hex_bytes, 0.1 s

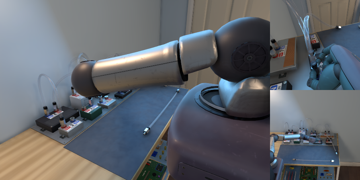R -112 406 939, -32 70 64, 86 -7 50, 6, tips 20 32 107, 18 61 108, 7 46 62, -10 44 56, -22 41 51. Base. Camera 451, -1 40 91, 100 3 0

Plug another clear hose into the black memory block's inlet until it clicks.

8128057EB8107EF814E9F7FF7E58028008187F4800800800800800800800800800800800800
